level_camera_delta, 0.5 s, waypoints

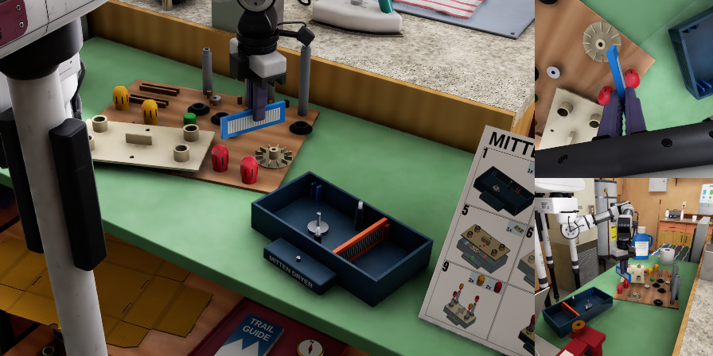R -7 629 1133, 0 100 1, 51 1 -86, 6. Base. Camera 768, 1 56 83, 100 -2 0

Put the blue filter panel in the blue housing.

R565527384500474499494 B500500500
